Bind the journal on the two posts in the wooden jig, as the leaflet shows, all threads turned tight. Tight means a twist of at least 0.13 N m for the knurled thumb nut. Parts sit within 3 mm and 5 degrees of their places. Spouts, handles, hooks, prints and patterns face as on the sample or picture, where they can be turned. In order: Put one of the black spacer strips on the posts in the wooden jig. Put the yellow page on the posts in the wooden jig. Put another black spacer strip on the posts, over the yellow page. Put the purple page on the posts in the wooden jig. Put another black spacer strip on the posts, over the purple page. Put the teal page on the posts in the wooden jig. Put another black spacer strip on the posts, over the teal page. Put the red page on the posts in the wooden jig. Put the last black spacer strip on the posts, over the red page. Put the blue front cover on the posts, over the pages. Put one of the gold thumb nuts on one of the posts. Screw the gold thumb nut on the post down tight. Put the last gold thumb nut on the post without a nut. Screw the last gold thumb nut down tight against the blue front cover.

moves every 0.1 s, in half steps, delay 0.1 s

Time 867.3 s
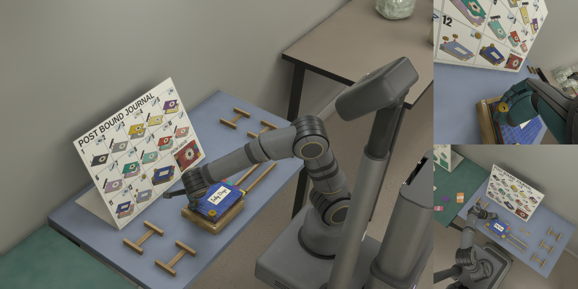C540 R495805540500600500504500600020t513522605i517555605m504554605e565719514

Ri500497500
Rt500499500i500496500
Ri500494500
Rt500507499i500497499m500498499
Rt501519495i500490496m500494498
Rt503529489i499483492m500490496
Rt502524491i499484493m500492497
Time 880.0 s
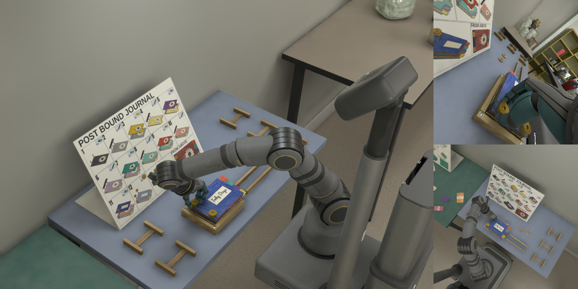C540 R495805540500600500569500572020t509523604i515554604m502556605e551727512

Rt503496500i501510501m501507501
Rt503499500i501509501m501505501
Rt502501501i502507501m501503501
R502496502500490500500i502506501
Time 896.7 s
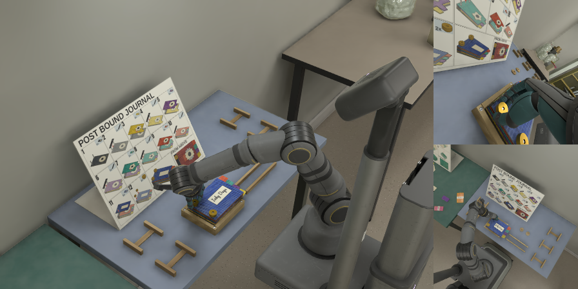C540 R495805541500600500537500593021t513522604i517556606m503555605e558723513

Rt499499500i500494500m500500499
Rt500511497i500492497m500496498
Rt502524491i500485494m501492496
Rt503529488i499483492m501490496
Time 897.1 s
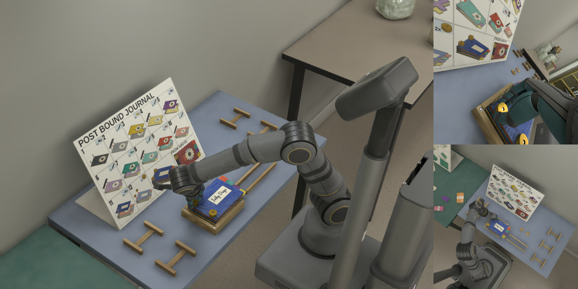C540 R495804541500600500537499593017t513523605i518552606m503554605e558723513

Rt502522492i499487495m500492497
Rt502522492i499486495m500491497
Rt502525490i499484493m500490496
R500498500t502522491i499486494
R498498498m501491496
Rt503525489i499484493m501490496
R498500496t502522492i499486495m501491497
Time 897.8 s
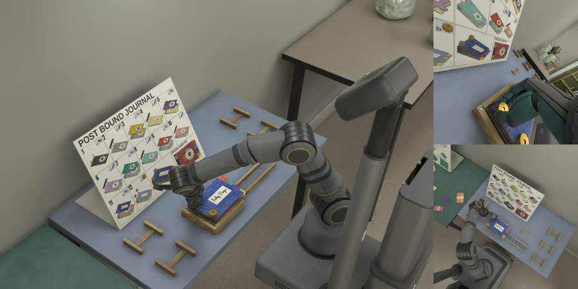C540 R495805540500600500537499593014t513525604i518551605m503553605e558723513

hold
Rt502525490i500483493m500489496
Rt503528488i499481492m500488495
Rt503530486i498479490m501487494
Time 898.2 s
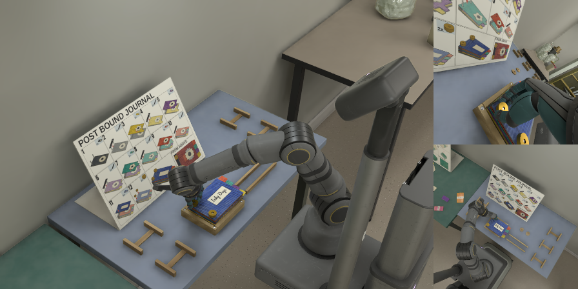C540 R495805540500600501537499593014t513526604i519551605m503553606e558723512

Ri496481491
R500498500498502500500m501486494
R504500500498512500500t504530486m500487494
R508500498500526500500
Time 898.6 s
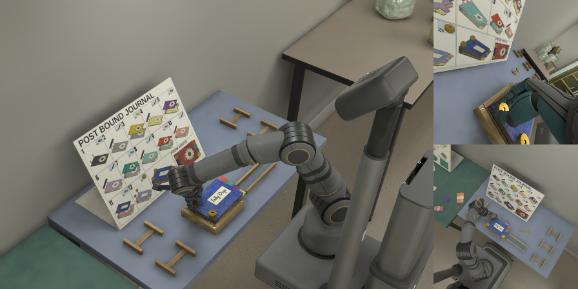C540 R495805540500600500538500593014t512526604i516551605m504553605e558723512

R510502498500546500500
R508502496500560500500
R508502496498550500500
hold
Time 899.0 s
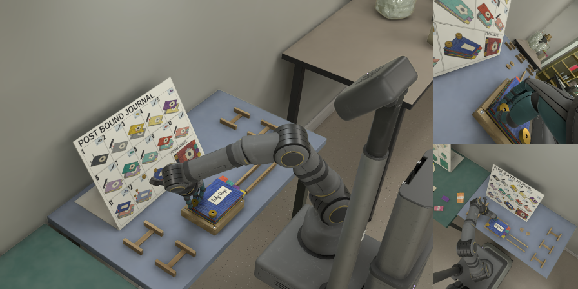C540 R495804541500600501557500582014t511525604i515550605m503553605e554725512

hold
R508502494500504498500
hold
Rt509531485
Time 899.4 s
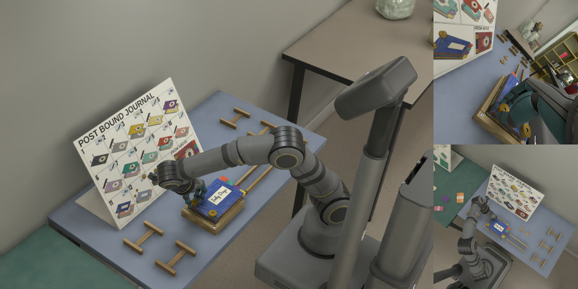C540 R495804541500600500566500575014t510525604i515550605m503554605e552727513

R508504494498506500500
R506504494498526500500
R506504494498544500500
R506502492500540498500
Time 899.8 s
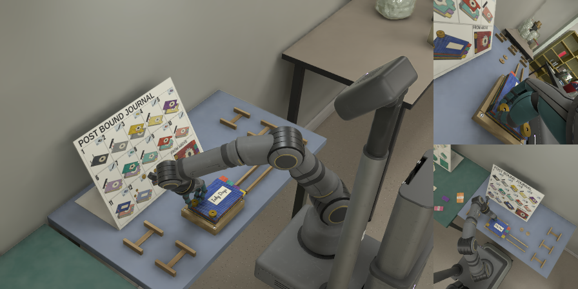C540 R495804541500600500569500572014t511525604i515550605m503554605e551727513

R506502492500524498500
hold
hold
hold
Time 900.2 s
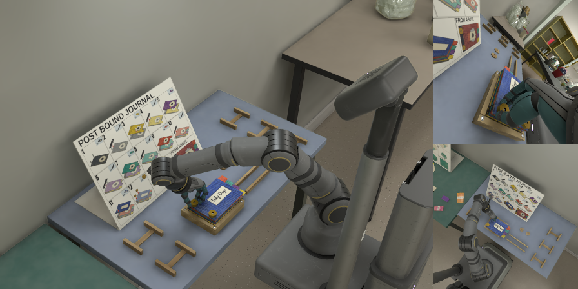C540 R495804541500600501580499560014t511525604i515550605m503554605e548730513

R506502492498526500500
R506502492498544500500
R506502492498542500500
hold
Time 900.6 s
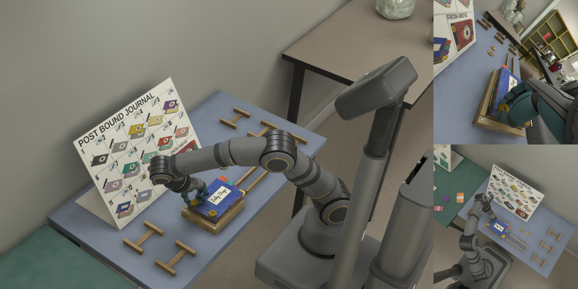C540 R495804541500600501584500554014t511525604i515550605m503553605e547731514

hold
R504502492
hold
R504502492500506498500
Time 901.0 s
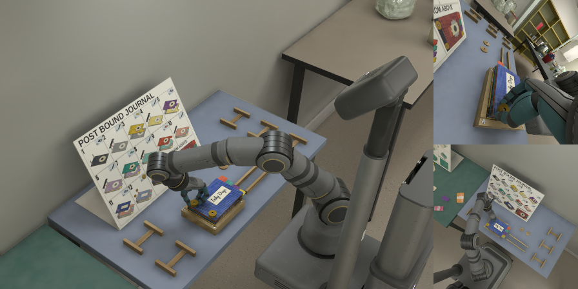C540 R495804541500600500591500542014t511525604i515550605m503554605e546732514

R504502492500522498500
R504502492498538500500
R504502492498534500500t510531485
hold
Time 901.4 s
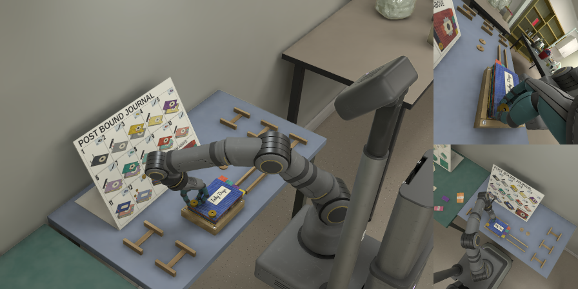C540 R495805541500600501595500532014t510525604i515550605m503554605e544733515

hold
hold
R502500492t508525490i501487495m501490496
R502498492t503509498i501495499m500497499
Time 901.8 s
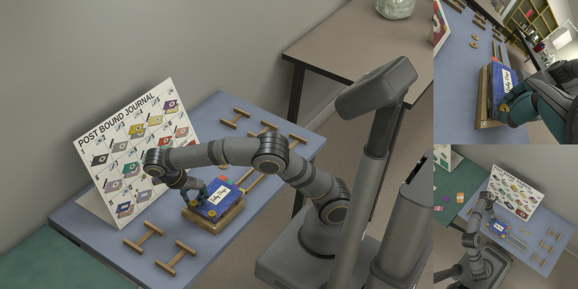C540 R495804541500600500597500525014t511525604i515549605m503553605e543734515

R502496494t500499500i499500500m500501500
R502496494t500499500i499501500m500501500
R502496496500488500500t500499500i499502500m500502500
R502498496500470500500t500499500i499503500m500502500
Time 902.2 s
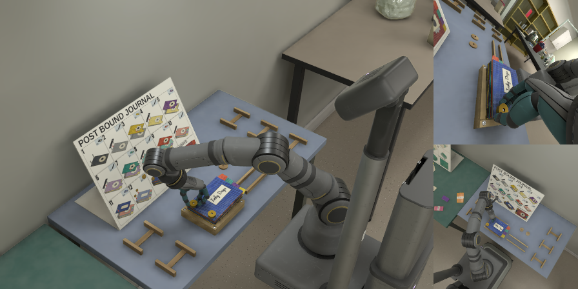C540 R495804540500600500597500525018t510522605i516550605m503555605e543734515

R502498496498438500500t501495500i499507500m500505500
R502498496498412500500t501494500i500510500m500506500
R502498498500394500500t502496500i501510500
R500498500500392500500t501499500i502506500m501502500
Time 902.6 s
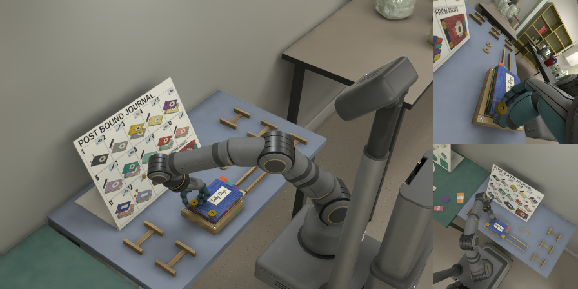C540 R495804540500600500585500553028t511518605i516558605m503559605e547730513

R498498504500412500500i501501500
R498500506500436500500t501501500i501498500
R498500508500464500500
hold
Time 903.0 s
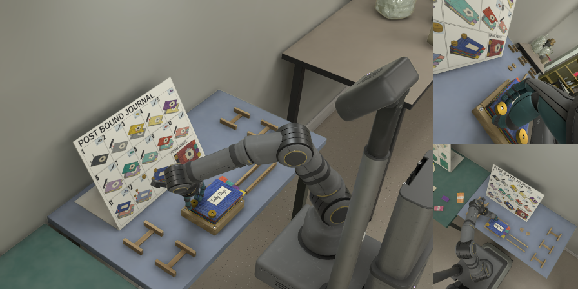C540 R495804540500600500544500590032t512517605i517562605m504561605e557724512

hold
hold
hold
R502502502
R502504502t500503500i500498500m500497500
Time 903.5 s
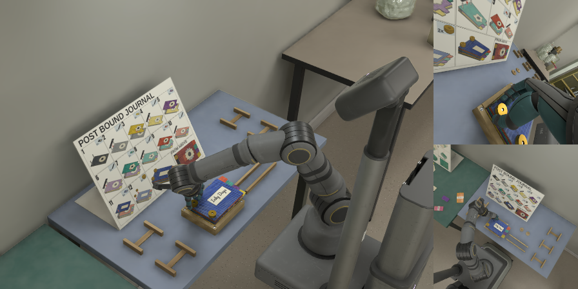C540 R495804540500600500537500593031t513518605i518561605m504561605e558723513

Rt500505500i500495500m500495500
Rt500505500m500495500
Rt500505500i500495500m500495500
Rt499500500i500495500m500495500
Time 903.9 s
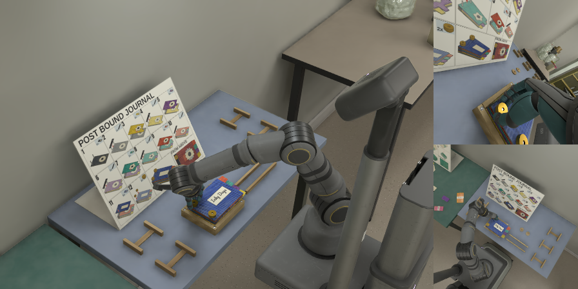C540 R495805540500600500537500593023t513522605i518557605m504556605e558723513

R500500502t500499500i500495500m500495500
Ri500495500m500494500
Ri500495500m500500499
Ri500495500
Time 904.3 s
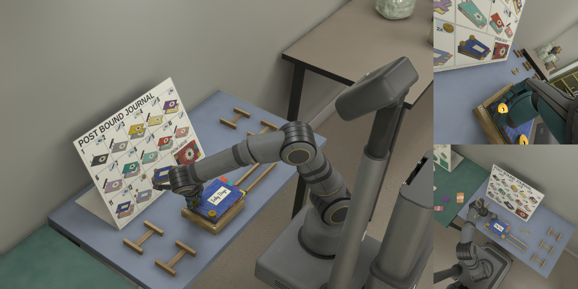C540 R495805540500600500537500593019t513521605i518552605m504552606e558723513

Rt501514497i500493498m500495498
Rt502523492i499487494m500491497
Rt502525491i499486493m500490497
hold
Ri499485494m501489496
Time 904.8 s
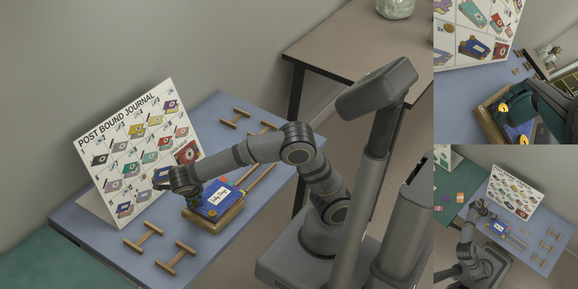C540 R495805540500600500537500593015t513524604i518550605m503552605e558723513

Ri499486494
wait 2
R504500500500512500500
R506500498500526500500
R506500498500548500500
R504500498500560500500t502526489i498484493m500488494
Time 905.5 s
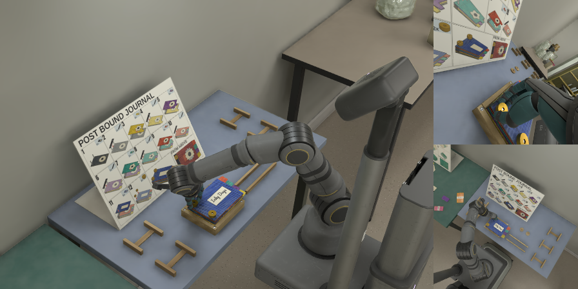C540 R495805540500600500543500590014t513524604i519549605m504552606e557724512

R504502498500548500500t503529487i497483492m500486493
R504502498500528500500t505532485i496482491m500484492
Rt507531486
hold
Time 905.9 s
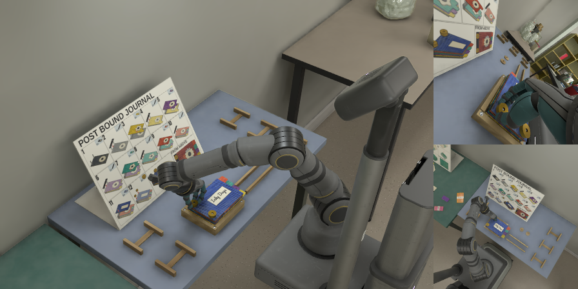C540 R495804540500600500566500575014t509524604i519548605m505553606e552727512

Rt509532486i496483492
R504500498500504500500
R502500498500524500500
R504500496498542500500
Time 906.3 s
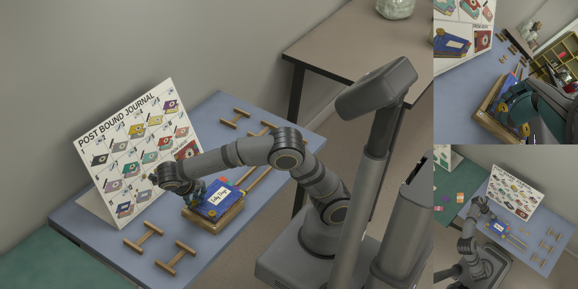C540 R495805540500600500567500574014t510524604i520548605m505553606e552727512

R504500496498538500500
R504502496t512532485m499483492
R504502496500508500500
hold
